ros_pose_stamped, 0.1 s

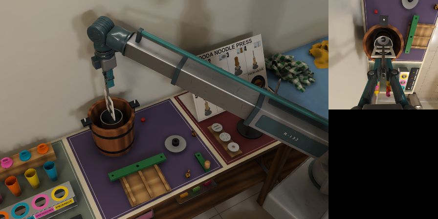R 798 369 350, 0 -1 -100, -99 13 0, 9. Base. Camera -62 837 1234, 52 -44 -73, -64 -77 1
pose: {position: {x: 0.7976, y: 0.3685, z: 0.3502}, orientation: {x: 0.659, y: -0.752, z: 0.005, w: 0.006}}
gripper: {position: 0.0093}
base: {forward: 0.0000, left: 0.0000, turn_left: 0.000}

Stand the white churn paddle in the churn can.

pose: {position: {x: 0.7969, y: 0.3692, z: 0.3462}, orientation: {x: 0.659, y: -0.752, z: 0.004, w: 0.006}}
gripper: {position: 0.0078}
